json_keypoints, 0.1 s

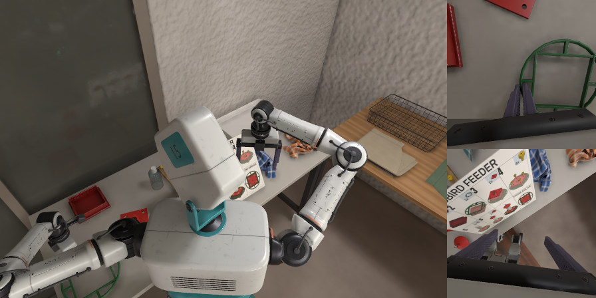R 413 -152 299, 0 0 -100, 0 -100 0, 128. L 132 543 27, 0 0 -100, -64 -77 0, 8. Base. Camera -359 -70 1120, 72 4 -69, 6 -100 0
{"right": {"points": [413.4, -151.6, 418.6, 413.4, -77.6, 298.6, 413.4, -225.6, 298.6]}, "left": {"points": [131.9, 543.1, 147.1, 123.6, 532.0, 27.1, 141.3, 553.5, 27.1]}, "base": [0.0, 0.0, 0.000]}

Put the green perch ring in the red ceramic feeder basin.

{"right": {"points": [413.5, -151.5, 418.6, 413.4, -77.5, 298.6, 413.5, -225.5, 298.5]}, "left": {"points": [132.2, 543.3, 164.1, 126.1, 535.0, 44.1, 138.8, 550.5, 44.0]}, "base": [0.1, 0.0, 0.000]}
